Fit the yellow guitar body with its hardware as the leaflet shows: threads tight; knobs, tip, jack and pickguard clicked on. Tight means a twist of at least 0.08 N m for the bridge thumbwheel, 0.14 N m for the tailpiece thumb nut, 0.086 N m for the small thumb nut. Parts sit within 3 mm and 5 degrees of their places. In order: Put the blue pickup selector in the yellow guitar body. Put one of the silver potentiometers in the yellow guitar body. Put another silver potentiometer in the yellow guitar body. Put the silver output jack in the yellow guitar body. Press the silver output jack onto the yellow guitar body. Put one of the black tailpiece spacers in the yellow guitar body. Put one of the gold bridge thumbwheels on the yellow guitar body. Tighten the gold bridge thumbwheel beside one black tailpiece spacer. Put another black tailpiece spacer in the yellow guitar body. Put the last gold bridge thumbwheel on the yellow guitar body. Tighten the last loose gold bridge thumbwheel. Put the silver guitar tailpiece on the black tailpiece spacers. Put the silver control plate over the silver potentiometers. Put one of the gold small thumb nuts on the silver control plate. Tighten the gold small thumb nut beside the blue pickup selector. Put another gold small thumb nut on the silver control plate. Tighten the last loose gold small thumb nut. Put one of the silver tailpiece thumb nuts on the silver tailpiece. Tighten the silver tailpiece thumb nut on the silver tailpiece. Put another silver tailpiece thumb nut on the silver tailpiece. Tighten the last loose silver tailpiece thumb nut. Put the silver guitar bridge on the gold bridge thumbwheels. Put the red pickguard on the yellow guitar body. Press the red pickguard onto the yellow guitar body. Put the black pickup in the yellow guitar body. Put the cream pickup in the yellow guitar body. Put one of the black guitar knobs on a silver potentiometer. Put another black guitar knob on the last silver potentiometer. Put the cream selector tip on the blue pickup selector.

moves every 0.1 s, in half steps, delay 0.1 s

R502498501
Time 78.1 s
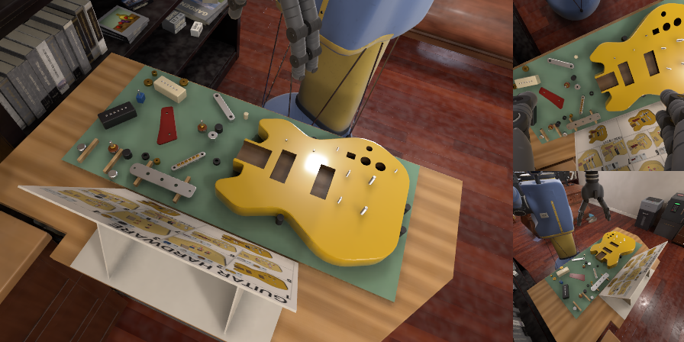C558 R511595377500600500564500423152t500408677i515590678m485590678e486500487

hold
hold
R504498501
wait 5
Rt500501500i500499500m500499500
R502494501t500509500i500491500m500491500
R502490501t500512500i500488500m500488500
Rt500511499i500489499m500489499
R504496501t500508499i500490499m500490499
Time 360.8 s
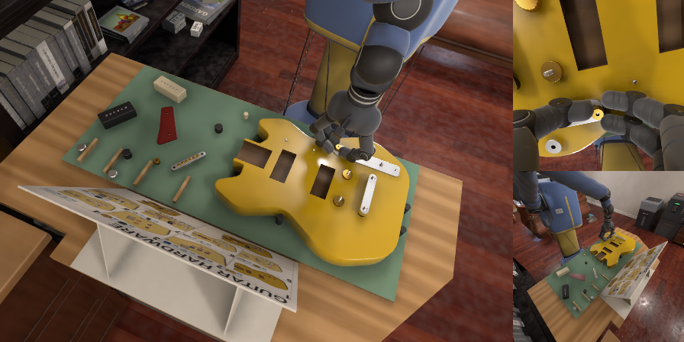C558 R558664368500600500423499563008t500482659i515512660m485513660e494526442

R502500501500504500500t500502499i500500499m500499499
R504498499500510500500t500506498i500499499m500498499
R502498501500522500500i500499499m500497499
R501498504500550500500t500503498i500500499
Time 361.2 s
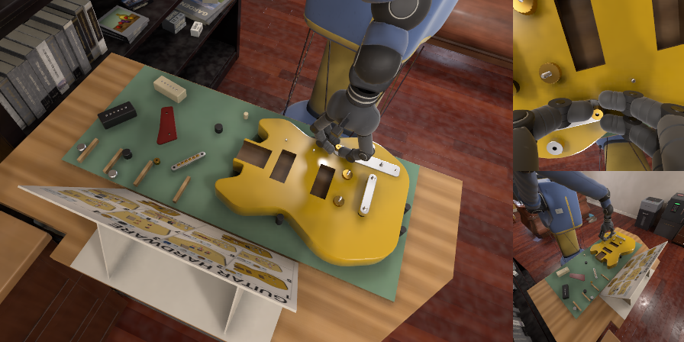C558 R558664368500600500426500568005t500483659i515509659m485513660e492527442

R500498506500580500500t500504498i500499499m500495498
R500500506500596500500i500499500e475532493
R500500506500600500500t500505498i500498500m500495498
R501500509500600500500t500506497i500497499m500494497
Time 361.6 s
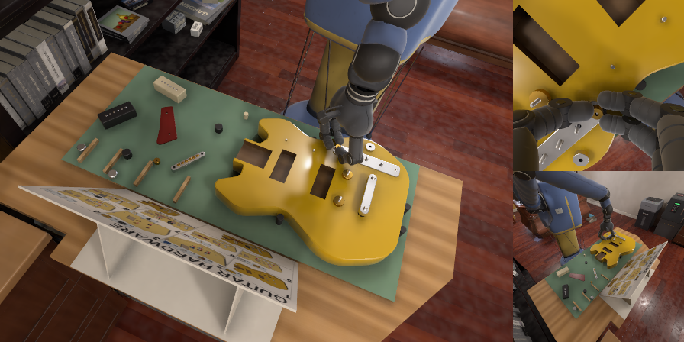C558 R558664369500600500475500597004t500483659i515508659m485512660e488532441

R501500509500602500500t500507497m500493497
R504500508500600500500t500508496m500493496e482532490
R504500508500600500500
R506500508500600500500
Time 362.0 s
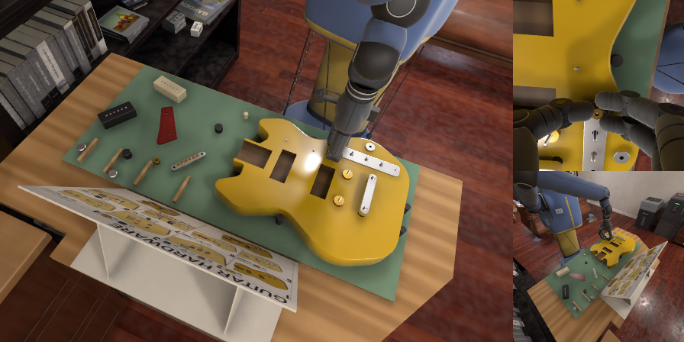C558 R558664370500600499547501588003t500483659i515505658m485512660e482539440

R506500508502600501500e486532491
R506500506502596501500
R506500506500566500500
R504500506500528500500
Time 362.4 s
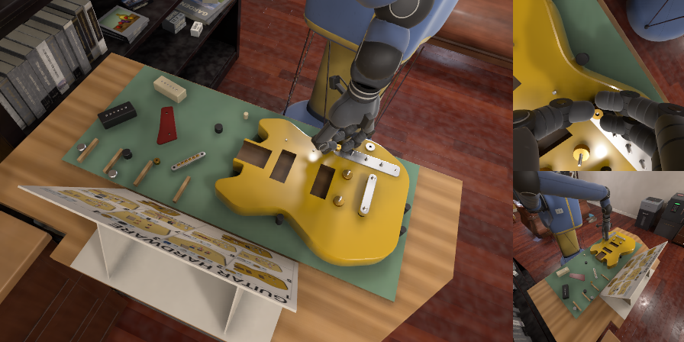C558 R559664371500600500593500537003t500484659i515505658m485513660e480545438

R502500505500506500500
hold
hold
R502500505502496501500t500506497
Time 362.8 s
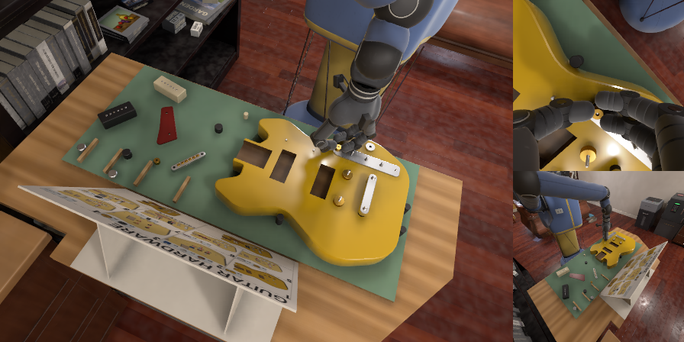C558 R559664371500600499595500530003t500484659i515505658m485513660e479546438

R501500504502488501500t500502499m500497499
R499500504500456500500t500499500i500501500m500501500
R497498501499422502500t500498500i500502500m500502500e511478506
R498498499499404502500t500496500i500504500m500503500
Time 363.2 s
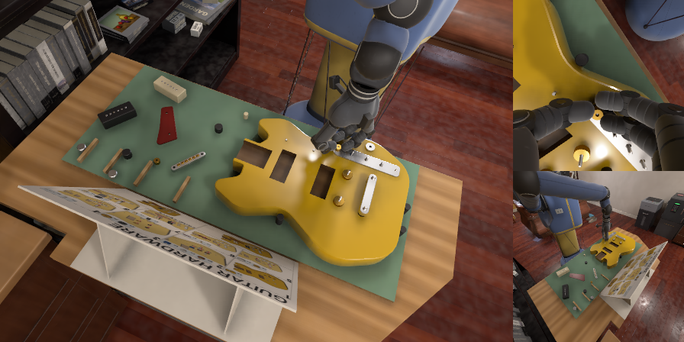C558 R559664371500600500587500549004t500483659i515506658m485514661e479546438

R499496497502402501500t500495500i500505500m500504500e517470506
R498498495502400501500
R500498494500400500500t500499500i500505501
R502498494500398500500t500502500i500506502e521470505
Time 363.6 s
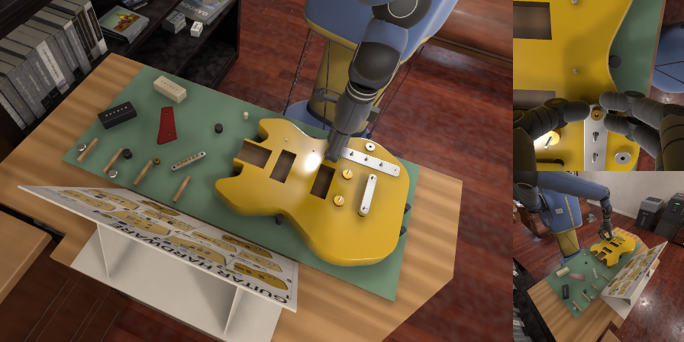C558 R558664370499600501533500594013t500478659i515511658m485518661e483539440

R502498494500398500500
R504498495500400500500i500504502
R504500495500398500500e526470505
R504498495500398500500
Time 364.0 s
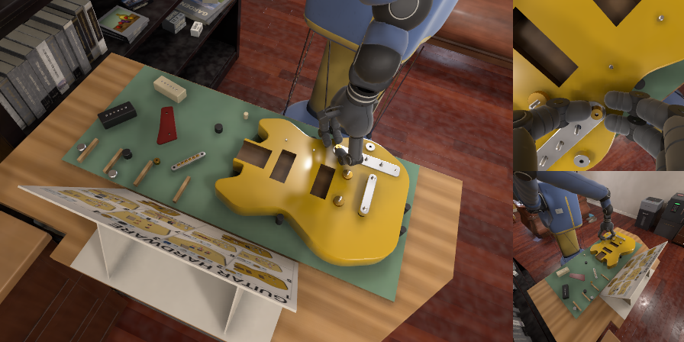C558 R558664369500600501461499592014t500480659i515516660m485518661e488533441

R506498496500412500500i500501500m500500499
R505500498500452500500
hold
hold
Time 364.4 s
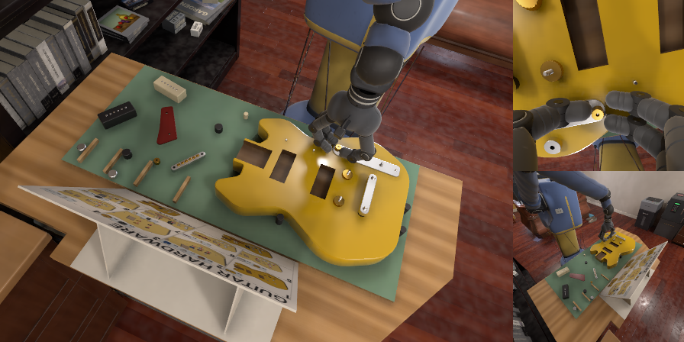C558 R558664368499600500422499562015t500480659i515517660m485518660e493527441

hold
Rt500505500i500495500m500495500
R503498503
R503498503498502499500t500505500i500495500m500495500
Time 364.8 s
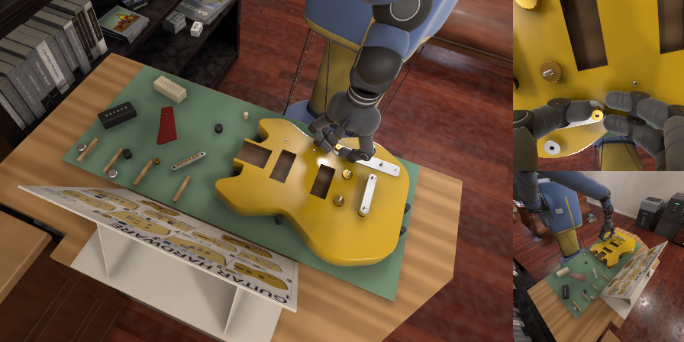C558 R558664368499600500422499562010t500483659i515515660m485516660e493527441

R501498503t500499499i500495500m500495500
R501498503500502500500i500495500m500501500
R501498503500504500500t500499499i500495500m500501500
R501498503500514500500t500504498i500499499m500498499
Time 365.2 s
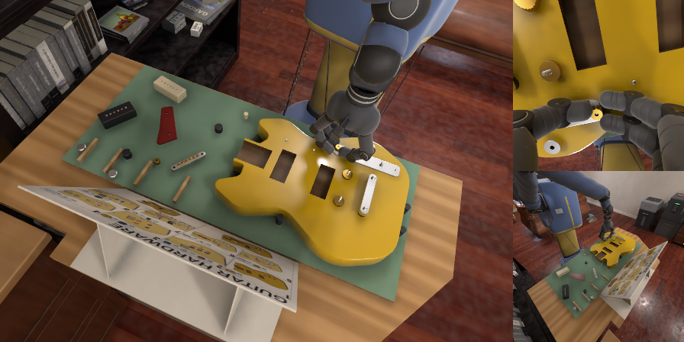C558 R558664368500600500423500564007t500482659i515509660m485513660e492527442

R501498503500528500500t500507497i500499498m500495498
R501498504500556500500t500509496i500498497m500494497e484520497
R500498506500584500500
R499498508500598500500t500508496i500497499m500493497e470534494
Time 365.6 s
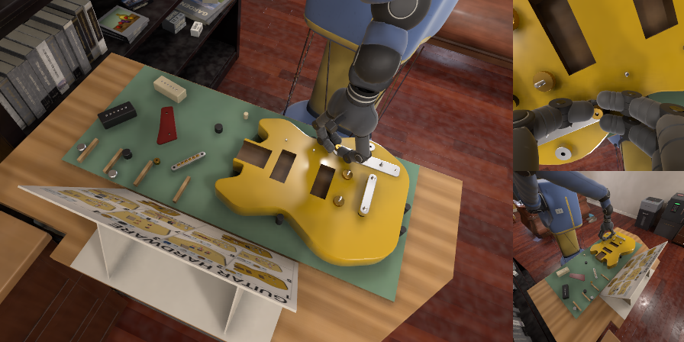C558 R558664369500600500445500584004t500483659i515507658m485512660e490529442

R499498508500602500500e470534494
R501498509500602500500i500499500e473534493
R501498509500604500500e473536493
R503498510500602500500e475536493
